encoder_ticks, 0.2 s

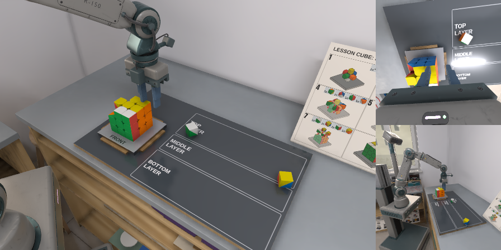R joints -57 20 -37 104 14 60 -17, 477 207 912, 1 1 -100, 52 -85 0, 39. Torso joints 377. Camera 325 -404 1351, 31 70 -65, 92 -40 1
1403,2270,1624,3236,2204,2730,1851,39,377

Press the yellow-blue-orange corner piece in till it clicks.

1407,2278,1629,3243,2209,2717,1847,39,377
